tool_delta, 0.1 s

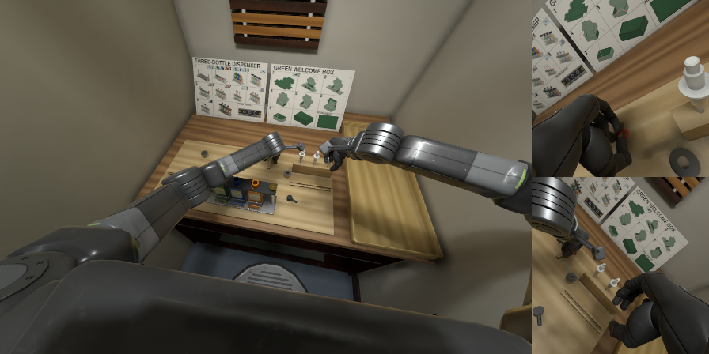R 215 462 372, 0 100 0, -6 0 100, 24, tips 14 28 124, 24 66 125, 6 67 125, -10 41 66, -22 39 59. L 41 631 539, 0 100 0, -2 0 -100, 4, tips 18 -33 106, 18 -59 107, 6 -44 65, -10 -42 58, -22 -41 53. Base. Camera 689, 0 82 57, 100 0 0

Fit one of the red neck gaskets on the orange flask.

R500500499500500500501t500500500i501500500m500501500r500500500l500500499 L484542461499500523496t500497499i500503499m500500500r500500500l501501501 B500500500
